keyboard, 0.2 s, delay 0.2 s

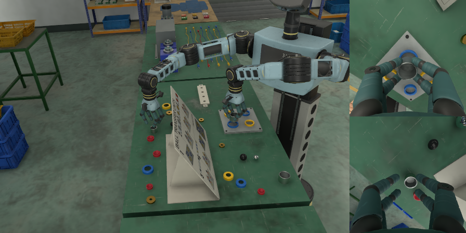R -157 834 1212, 0 100 1, 81 1 -59, 31, tips 19 -24 131, 19 24 131, -19 23 131, -19 -23 131. L 234 821 1210, 1 100 -1, -72 1 69, 16, tips 20 14 129, 19 -18 130, -19 -19 130, -19 17 130. Base. Camera 889, -3 56 83, 100 6 0

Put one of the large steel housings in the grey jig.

R> x1 L> f1 x15 ring 1 0 0
